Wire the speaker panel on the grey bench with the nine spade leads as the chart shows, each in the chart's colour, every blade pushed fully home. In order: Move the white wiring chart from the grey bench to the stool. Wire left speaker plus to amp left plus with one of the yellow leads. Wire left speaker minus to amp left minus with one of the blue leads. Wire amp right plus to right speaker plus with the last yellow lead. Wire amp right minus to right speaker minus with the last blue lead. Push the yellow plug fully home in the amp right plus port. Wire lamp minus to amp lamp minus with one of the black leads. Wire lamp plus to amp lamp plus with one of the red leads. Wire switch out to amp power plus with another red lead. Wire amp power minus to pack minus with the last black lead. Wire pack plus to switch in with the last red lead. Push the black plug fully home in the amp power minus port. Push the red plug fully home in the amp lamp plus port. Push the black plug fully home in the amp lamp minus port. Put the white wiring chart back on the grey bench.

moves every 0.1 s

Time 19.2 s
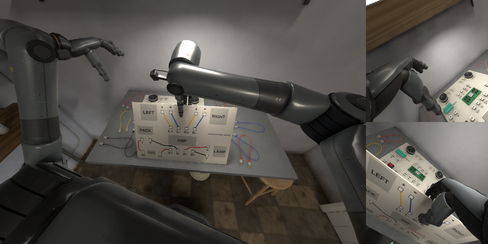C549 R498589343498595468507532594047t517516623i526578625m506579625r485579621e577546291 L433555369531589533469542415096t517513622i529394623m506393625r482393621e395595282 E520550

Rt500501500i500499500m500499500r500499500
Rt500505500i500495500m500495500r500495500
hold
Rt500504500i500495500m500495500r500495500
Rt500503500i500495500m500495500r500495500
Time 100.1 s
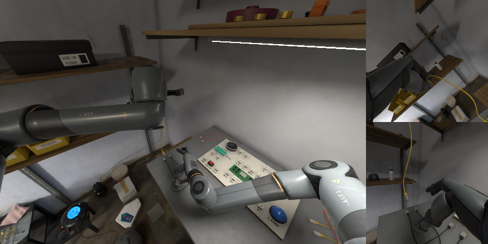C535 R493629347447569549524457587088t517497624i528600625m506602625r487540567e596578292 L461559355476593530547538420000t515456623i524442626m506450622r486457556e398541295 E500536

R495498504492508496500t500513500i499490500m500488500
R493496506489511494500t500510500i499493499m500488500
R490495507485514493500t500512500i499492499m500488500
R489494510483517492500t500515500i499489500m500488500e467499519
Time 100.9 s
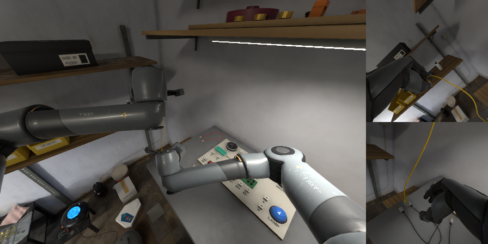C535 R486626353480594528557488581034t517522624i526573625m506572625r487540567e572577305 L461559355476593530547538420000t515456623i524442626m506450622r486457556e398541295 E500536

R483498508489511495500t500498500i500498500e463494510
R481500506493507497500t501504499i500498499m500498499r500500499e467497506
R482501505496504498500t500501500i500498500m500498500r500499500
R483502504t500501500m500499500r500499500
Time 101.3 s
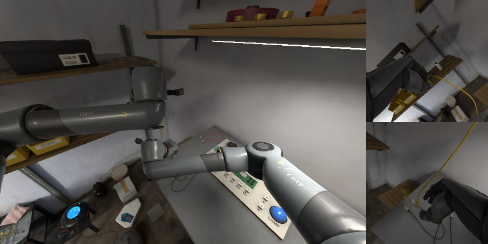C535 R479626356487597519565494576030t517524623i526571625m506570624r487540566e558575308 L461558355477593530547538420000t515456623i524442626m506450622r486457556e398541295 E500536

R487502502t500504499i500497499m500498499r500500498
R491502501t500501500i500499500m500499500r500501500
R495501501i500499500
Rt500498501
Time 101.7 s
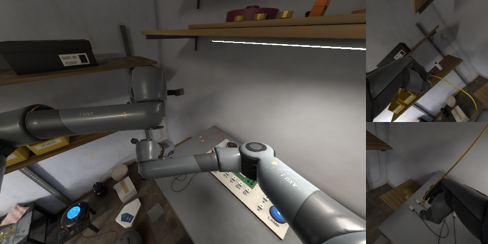C535 R475627356487597520565494576028t517525623i526569625m506569624r487540566e553576308 L461558355477593530547537420000t515456623i524442626m506450622r486457556e398541295 E500536

hold
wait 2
Rt500506500i500496500m500496500
Ri500495500m500495500
Rt500506500i500495500m500495500
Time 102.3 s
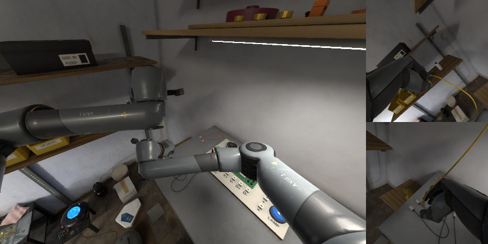C535 R475627356487597520565494576022t517528624i525566625m506566625r487541566e553576308 L461558355477593530547537420000t515456623i524442626m506450622r486457556e398541295 E500536

Rt500505500i500495500m500495500
Rt500505500i500495500m500495500
Rt500505500i500495500m500495500
Rt500505500i500495500m500495500
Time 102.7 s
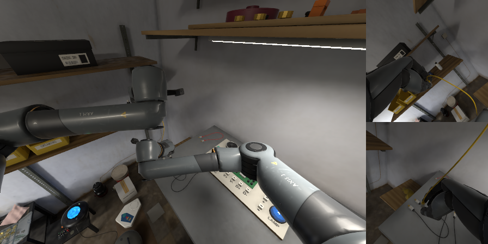C535 R475627356487597520565494576010t517534624i525560625m506560625r487541566e553576308 L461558355477593530547537420000t515456623i524442626m506450622r486457556e398541295 E500536

Rt500505500i500495500m500495500
Rt500506500i500495500m500495500
Rt500501500i500499500m500495500
Rt501509497i500495498m500497498
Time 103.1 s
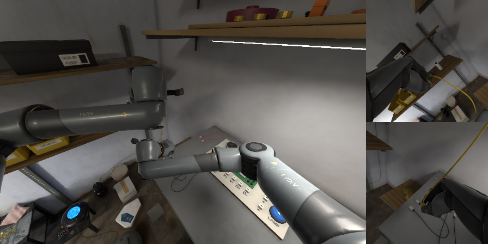C535 R475627356487597520565494576002t516537625i524557625m506554625r487541566e553576308 L461558355477593530547537420000t515456623i524442626m506450622r486457556e398541295 E500536

Rt502519492i499490496m500494496r500500497
Rt504528487i499485494m500490494
Ri499483493r500500497
Ri499482493r500500497
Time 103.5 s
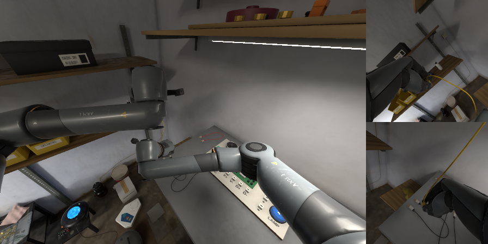C535 R475627356487597520565494576000t515542622i524558625m506550622r487541564e553576308 L461558355477593530547537420000t515456623i524442626m506450622r486457556e398541295 E500536

R502499501r500500497 L501501502
R506496504501498499500i498482492r500500497 L503503506499501498500e500494499
R512491510503495497500t506524489i498481492m500492496r500500497 L506507513497503496500e501492499
R520486516504493496500 L510512523496505494500e502500502
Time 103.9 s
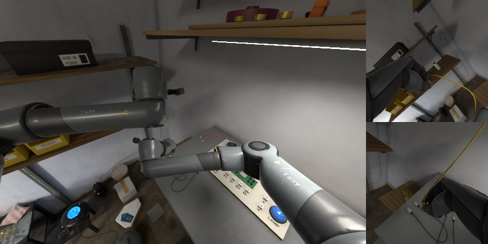C535 R478625359488597521562490578000t515542623i524557625m506549622r487541560e556574308 L462560358480594528547535419000t515456623i524442626m506450622r486457556e398539295 E500536

R527481522505491494500r500501498 L513518532495507493500e505508506
R534476528507488493500 L516522539495509491500e507512508
R537474530508487492500 L517524543494510489500
R538474530508487492500r500501499 L518525544494510489500
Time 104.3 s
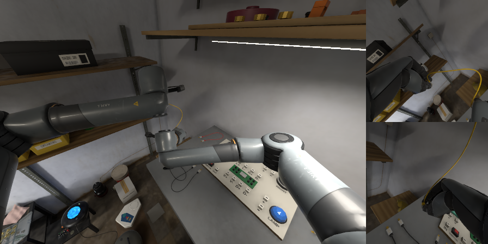C535 R492616370494595529547477585000t515542623i524557625m506549622r487542558e570566308 L469569374495598521540521411000t515456623i524442626m506450622r486457556e402544298 E500536

R538473531508486492500e536476493 L518526544494510489500
R538473531508486492500e536475490 L517526544494510488500
R538473531508487492500e533478488 L517526544495510488500
R538474530507487492500e531482486 L518526544495510489500
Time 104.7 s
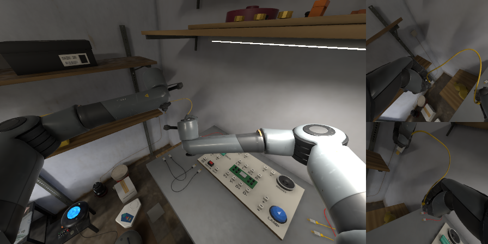C535 R506605382498592538527464589000t515542623i524557625m506549622r486542557e585556304 L476579390511599511531507405000t515456623i524442626m506450622r486457556e410550304 E500536

R537474529507487492500e530484486 L517525543495509489500
R534477526507488494500e525487485 L515522538495508490500
R527482521506491495500e518491488 L512518530497507492500e530512511
R518487514504494496500t507524489e512493492 L509512521498505494500
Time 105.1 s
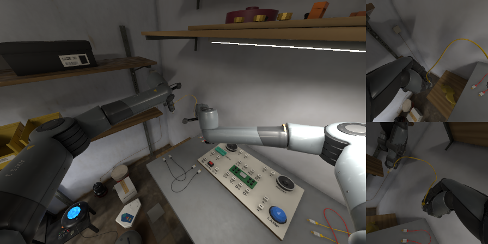C535 R522594395501588548505452588000t515542623i524557625m506549622r486542557e594551298 L485590408527596499517494402000t515456623i524442626m506450622r486457556e423555309 E500536

R510492508502496498500 L505509513
hold
R501499500501500500500 L500500501501500499500
hold
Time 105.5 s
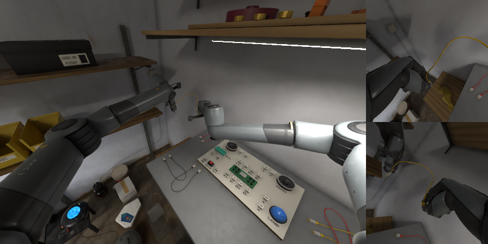C535 R525592397501587550501450587000t516542623i524557625m506548622r486542557e596549297 L486592412530595498514493401000t515456623i524442626m506450622r486457556e428556311 E500536

hold
hold
Rt507524489i498480491 B500500498
L500500499 B498500489
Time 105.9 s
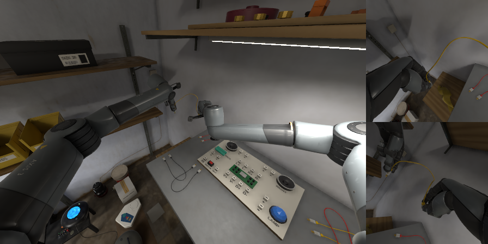C535 R526592397501587550501450587000t516542623i524557625m506548622r486542557e596549297 L486592412531595498514493401000t515456623i524442626m506450622r486457556e428556310 E500536

B495500475
R502499499 L502499499 B493500460
L505498498 B491500448
R504499499 B489501438
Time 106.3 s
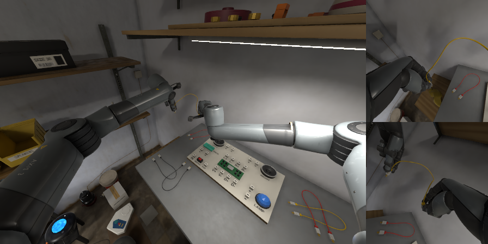C535 R526592397501587550501450587000t516542623i524557625m506548622r486542557e595549300 L487592412531595498514493401000t515456623i524442626m506450622r486457556e426556309 E500536

B487501432
L501499499 B487501428
R499499498 L500499499 B486501426
B486501427
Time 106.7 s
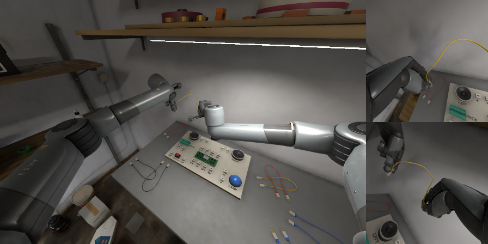C535 R526592397501587550501450587000t516542623i524557625m506548622r486542557e595549300 L487592412531595498514493401000t515456623i524442626m506450622r486457556e426556309 E500536

B487501431
B489501439
L498500500 B491501448
B493500460
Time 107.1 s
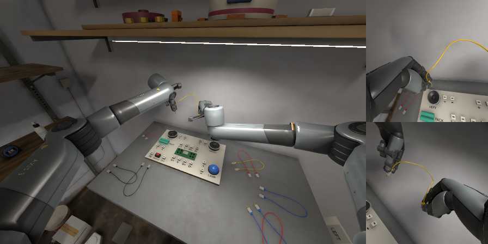C535 R526592397500586550501450586000t516542623i524557625m506548622r486542557e595549299 L487592412530595498514493401000t515456623i524442626m506450622r486457556e426556310 E500536

R497500501 B495500474
R497500501 L497500501 B497500487
R497500500t508524490i498479491 L496500500
hold
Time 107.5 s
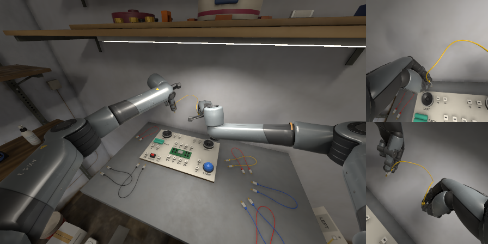C535 R525592397501586550501450586000t516541623i524557625m506548622r486542557e596549297 L486592412530595498515493401000t515456623i524442626m506450622r486457556e428556311 E500536

hold
hold
R501499500
hold
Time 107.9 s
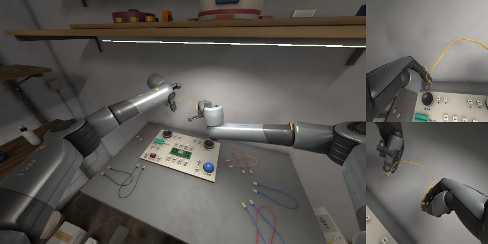C535 R525592397501587550501450587000t517541623i524557626m506547622r486542557e596549297 L486592412531595498514493401000t515456623i524442626m506450622r486457556e427556310 E500536

L500500500
hold
hold
R500507500 L500507500
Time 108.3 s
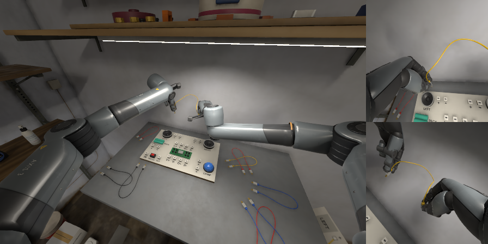C535 R525592397501587550501450587000t517541623i524557626m506547621r486542557e597549297 L486592412531595498514493401000t515456623i524442626m506450622r486457556e428556310 E500536

R500516499 L500516500
R500528500 L500530500
R499537501 L499541500
R499543500e495521502 L499551500
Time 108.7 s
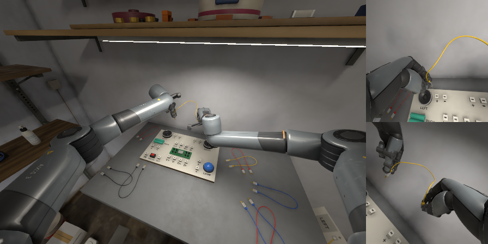C535 R525605397501587550501450587000t517541623i524557626m506547621r486542557e595556298 L486606412531595498514493401000t515456623i524442626m506450622r486457556e428562310 E500536

R500543500e494520502 L499556500
R500536499e494518502 L500554499
R500527499e496514501 L500547499500500500500
R500517499 L500536499
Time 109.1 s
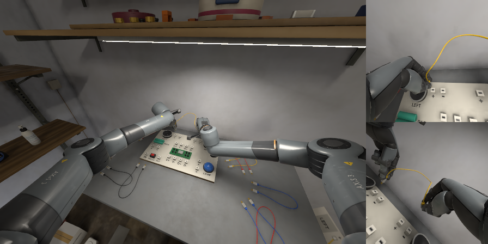C535 R525619397501587550501450587000t517541623i524557626m506547621r486542557e593563299 L486628412531595497514492401000t515456623i524442626m506450622r486457556e431572308 E500536

R500510500 L500527499
L499517500500500501500
L499510500
L500504500
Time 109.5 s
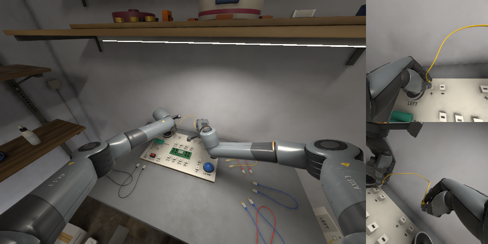C535 R525621397501587550501450587000t517541623i524557626m506547621r486542557e593565299 L486634412530595497514492401000t515456623i524442626m506450622r486457556e434575308 E500536

hold
hold
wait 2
L500501500502498501500
L500501499504495501500
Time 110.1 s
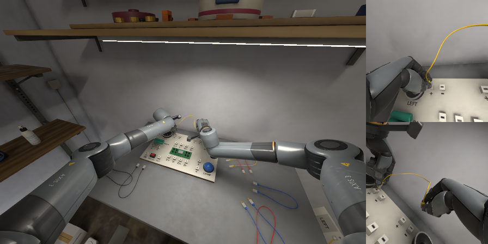C535 R525621397501587550501450587000t517541623i524557626m506547621r486542557e593565299 L486635412530595497515493401000t515456623i524442626m506450622r486457556e433576308 E500536

Rt507523490i498478490 L500502499506494501500
L500502499506494502500e494503498
L500503499
L500502500
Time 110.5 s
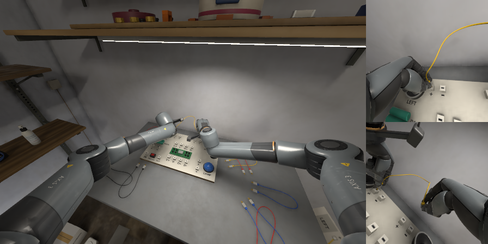C535 R525621397501587550501450587000t517541623i524557625m506547621r486542557e593565299 L486636412527596507523501403000t515456623i524442626m506450622r486457556e431577307 E500536

L500503500501500500500
L500503500
hold
hold
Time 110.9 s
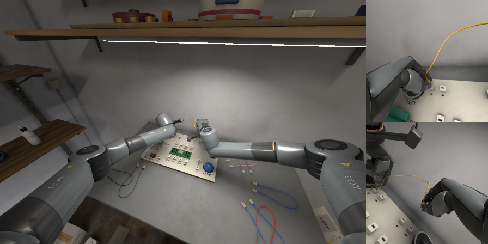C535 R525621397501586550501450586000t517541623i524557625m506547621r486542557e593565299 L486637412527596509523502403000t515456623i524442626m506450622r486457556e431578307 E500536

hold
hold
hold
hold
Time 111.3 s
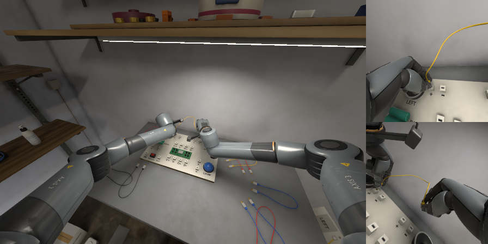C535 R525621397501587550501450587000t517541623i524557625m506547621r486542557e593565299 L486637412527596509523502403000t515456623i524442626m506450622r486457556e431578307 E500536

hold
L500503500
L500505500
L500507500
L500509500499499500500
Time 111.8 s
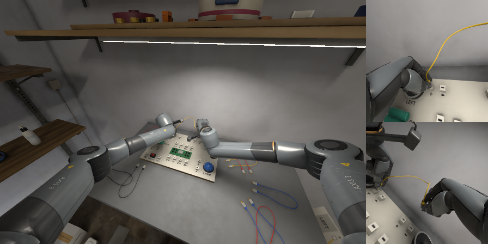C535 R525621398501586550501450586000t517541623i524557625m506547621r486542557e593565299 L486637412527596509523502403000t515456623i524442626m506450622r486457556e431578307 E500536

R500501501 L500510500
L500511500
L500513500
L500513500
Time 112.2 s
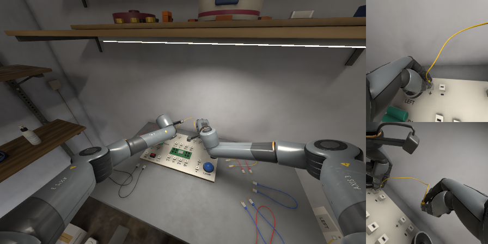C535 R525621398501586550501450586000t517541623i524557625m506547621r486542557e593565299 L486639413527596509524502403000t515456623i524442626m506450622r486457556e432579307 E500536

L500513500
L500515500
L500518500
L500503503500500500500
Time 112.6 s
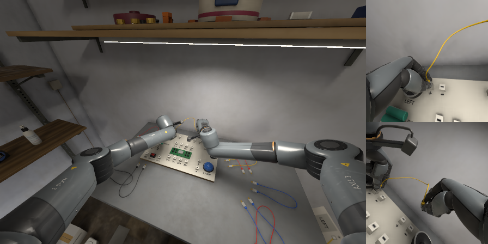C535 R525621398501586550501450586000t517541623i524557625m506547621r486542557e593565300 L486639413527596510524503403000t515456623i524442626m506450622r486457556e433580308 E500536

Rt506523490i498477489 L500502503
L500504503499500500500
hold
hold
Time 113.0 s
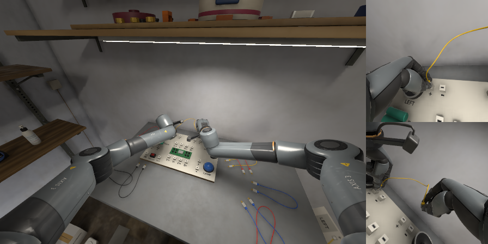C535 R525621398501586550501450586000t517541623i524557625m506547621r486542557e593565299 L486638413527596509524503403000t515456623i524442626m506451622r486457556e432579307 E500536

hold
hold
hold
L500503501
L500502501t504480490i499515493m500504497r500501502
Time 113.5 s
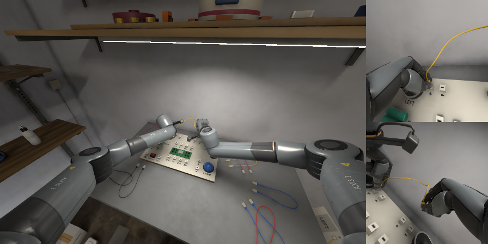C535 R525621397501586550501450586000t517541623i524557625m506547621r486542557e593565299 L486639413527596509524503403000t515456623i524442626m506451622r486457556e432579307 E500536

R500500501 L497499501t503498497i500504497m500494500r500501505
R500498501499501501500 L493495501t502513500i501492499m500485502r500502508
R502492500498504504500 L486487500t502516501i501492499m500484503r500500507
R502484498496507506500 L479478498t501516501i501492499m500489502r500501505
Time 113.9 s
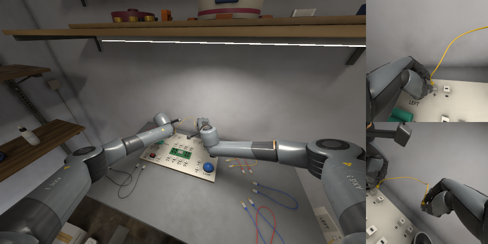C535 R526619397499588548507452587000t517541623i524557625m506547621r486542557e593564298 L482635412527596509524502403017t517469623i525435625m506436624r487458564e429578306 E500536

R497478497494511509500 L472470496501501500500t500508501i500497500r500501503
R492477497493514512500 L469463496502503500500t500502500e465482494
R484481496491516515500 L470456497504507501500e464478492
R476487496491517515500 L475452499507511502500e467478490
